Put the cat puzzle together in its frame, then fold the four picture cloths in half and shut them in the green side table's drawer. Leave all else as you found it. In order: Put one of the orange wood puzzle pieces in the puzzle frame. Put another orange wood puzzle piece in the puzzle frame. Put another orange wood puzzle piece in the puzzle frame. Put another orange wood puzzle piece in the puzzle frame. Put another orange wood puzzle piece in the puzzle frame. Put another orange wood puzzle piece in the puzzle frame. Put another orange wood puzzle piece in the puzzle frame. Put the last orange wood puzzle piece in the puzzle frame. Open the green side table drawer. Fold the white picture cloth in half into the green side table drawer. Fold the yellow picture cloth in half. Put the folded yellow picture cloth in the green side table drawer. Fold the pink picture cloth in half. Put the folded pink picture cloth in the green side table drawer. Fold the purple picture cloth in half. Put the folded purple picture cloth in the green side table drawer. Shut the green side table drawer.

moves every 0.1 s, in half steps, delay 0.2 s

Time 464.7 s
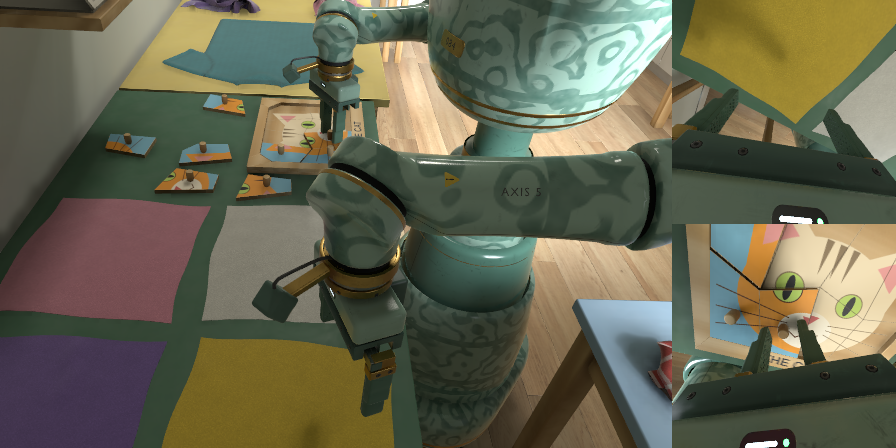C541 R504631470500600500447501585034e567578506 L509615325500600500465500594110e581549325

R456482526
R450490532500500500505e454504520
R450498536500502500500e458502520
R454502542500504500500e466500514
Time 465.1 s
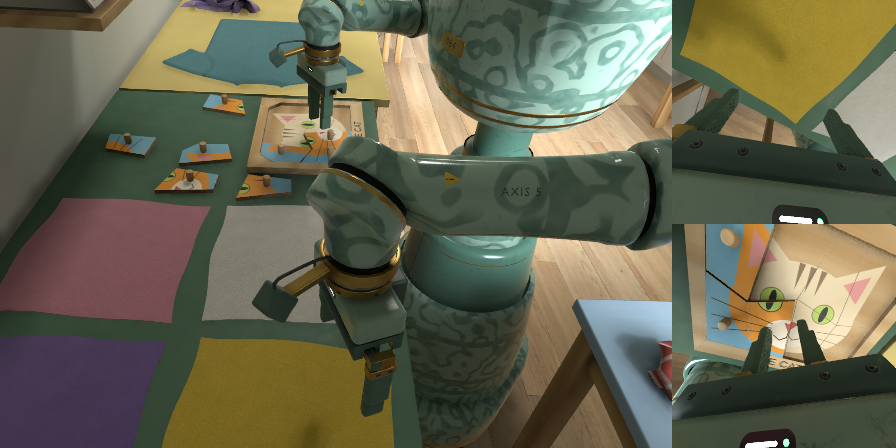C541 R494628476500600500447500585039e559579510 L509615325500600500465500594110e581549325

R456502544500504500500e472500512
R456504544500506500500
R454504544500506502500e476502492
R456502544500504502505e478502488
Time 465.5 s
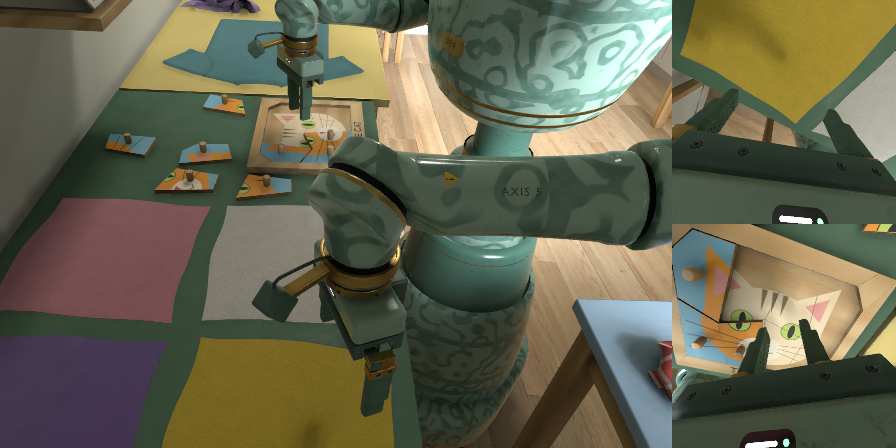C541 R485629484501600500450501587039e552579512 L509615325500600500465500594110e581549325

R456502544502504500500e472500490
R456504546502506500500e470500484
R456504544500506502500
R456504544500506502500e466500492
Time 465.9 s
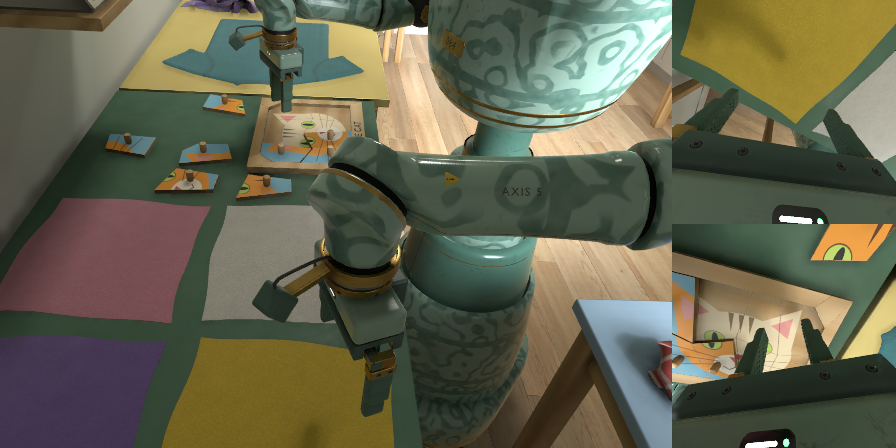C541 R474630495500600500454500589044e545579509 L509615325500600500465500594110e581549325

R456502544502506500500e462498490
R456502544502504500500e460496484
R456502542500504502500
R458504538500506502500
